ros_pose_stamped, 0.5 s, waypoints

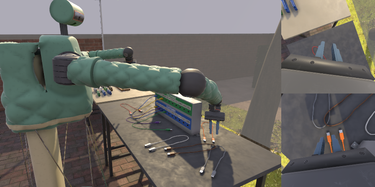R 850 -313 55, -28 -43 -86, -84 55 0, 24. L 560 513 314, 22 45 -87, 90 -44 0, 24. Base. Camera 150 -1140 590, 28 92 -28, 96 -29 -2
right_pose: {position: {x: 0.8496, y: -0.3127, z: 0.0548}, orientation: {x: 0.458, y: -0.847, z: 0.128, w: 0.237}}
right_gripper: {position: 0.0242}
left_pose: {position: {x: 0.5601, y: 0.5131, z: 0.3143}, orientation: {x: -0.819, y: -0.512, z: -0.219, w: 0.138}}
left_gripper: {position: 0.0238}
base: {forward: 0.0000, left: 0.0000, turn_left: 0.000}

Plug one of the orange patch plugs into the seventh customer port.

right_pose: {position: {x: 0.8495, y: -0.3152, z: 0.0542}, orientation: {x: 0.458, y: -0.847, z: 0.128, w: 0.237}}
left_pose: {position: {x: 0.5611, y: 0.5092, z: 0.3146}, orientation: {x: -0.819, y: -0.513, z: -0.219, w: 0.138}}
